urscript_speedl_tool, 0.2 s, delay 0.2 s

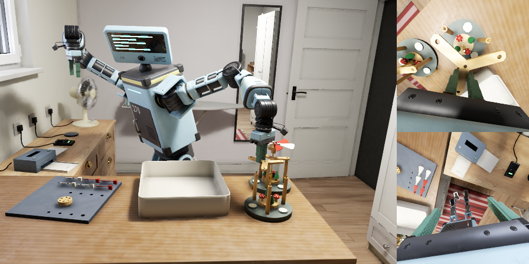R -641 176 1706, 0 100 0, -58 0 82, 110. L 272 448 1244, 0 100 0, -70 0 -71, 21. Base. Camera 666, 1 27 96, 100 -3 0

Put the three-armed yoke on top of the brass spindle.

speedl(in_tool([0.000, 0.000, 0.000, 0.00, 0.00, 0.00]), a=5) # right
rq_move(0) # right
speedl(in_tool([0.061, -0.016, 0.003, 0.00, 0.00, 0.00]), a=5) # left
rq_move(255) # left
set_base([0.000, 0.000, 0.00])
